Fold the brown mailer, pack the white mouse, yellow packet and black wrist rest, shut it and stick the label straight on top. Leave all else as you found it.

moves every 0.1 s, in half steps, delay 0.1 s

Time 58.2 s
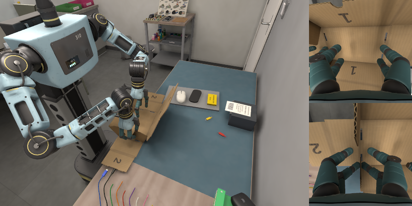C543 R465656367500600500535500594030t519477631i519523631m481507628r481493628e399617331 L472648403492598481539521590084t518550631i519450630m481451631r481550631e472614485

R489512506 L445444537459510522500
R487516504 L447462538459510522500
R487518504 L450474540459510524500
R489520504 L452482539458510524500
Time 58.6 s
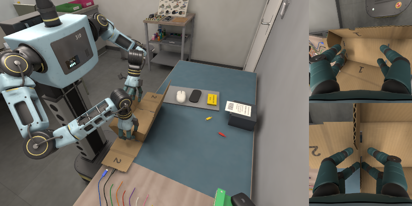C543 R464658367500600500535500594030t519477631i519523631m481507628r481493628e398617331 L463639408479589459540546579084t518550631i519450631m481450631r481550631e467615501

R489520504 L452486539458512524500
R490520503 L452486539458510524500
R492518502 L454488538459510524500
R496514501 L453492536459506524500
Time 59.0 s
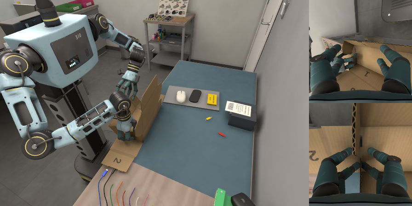C543 R462661368500600500535500594030t519477631i519523631m481507628r481493628e397618331 L455636414465572441536569563084t518550631i519450631m481450631r481550631e458613518

L456496533459502522500
R498504501 L459506530459494522500
L466514526461486521500
L473524521462478519500
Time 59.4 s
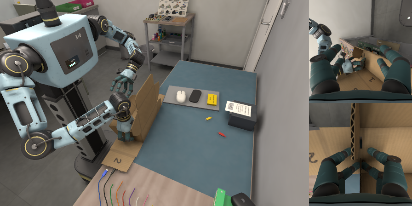C543 R462662368501600500535500594030t519477631i519523631m481507627r481493628e396618331 L447636419457551426526586544084t518550631i519450631m481450631r481550631e448608531

L482528516466474518500
L494536508469468514500
L511538501474466511500
L525530494477466507500e439526495
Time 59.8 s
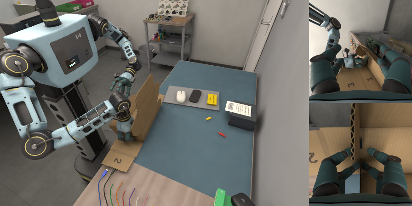C543 R462662368501600500535500594030t519477631i519523631m481507627r481493628e396618331 L445640421465530411511595528084t518550631i519450631m481450631r481550631e436605538

L536516488483472506500e460526488
L541498484490482503500
L539488485
L528486489
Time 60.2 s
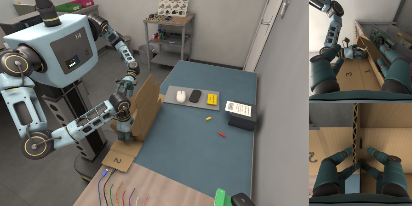C543 R462662368501600499535500594030t519477631i519523631m481507627r481493628e396618331 L451642419478521405505598521084t518550631i519450631m481450631r481550631e428610536

hold
hold
hold
hold
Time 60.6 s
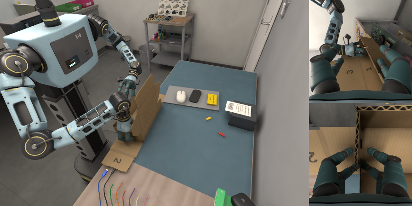C543 R462662368501600499535500594030t519477631i519523631m481507627r481493628e396618331 L454641418478521405504598521084t518550631i519450631m481450631r481551631e430610535

Lr500499500
hold
L499498498
hold
hold
Lr500498500
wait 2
L499498498
L503498497
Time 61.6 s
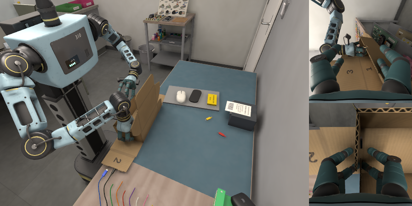C543 R462662368501600499535500594030t519477631i519523631m481507627r481493628e396618331 L454641418478521405504598521084t518550631i519450631m481450631r481550631e430610535

hold
Lr500498500
hold
hold
Rt500512500i500494501 Lr500498500
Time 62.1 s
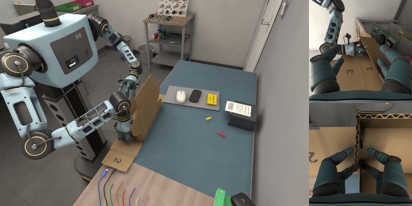C543 R462662368501600499535500594030t519477631i519523631m481507627r481493628e396618331 L455640418478521405504598521084t518550631i519450631m481450631r481550631e431611535

Rt500513499i500488497
Rt500513499i500488497
Rt500511498i500488496
Ri500490496
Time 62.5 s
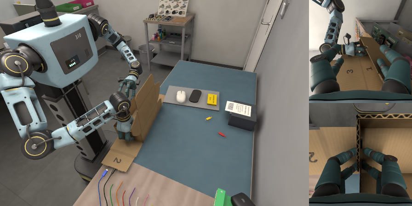C543 R462662368501600499535500594007t519490631i519513629m481507627r481493628e396618331 L455640418478521405504598521084t518550631i519450631m481450631r481550631e431611535

Ri500490497
Rt500505498i500490496
hold
Rt500503498
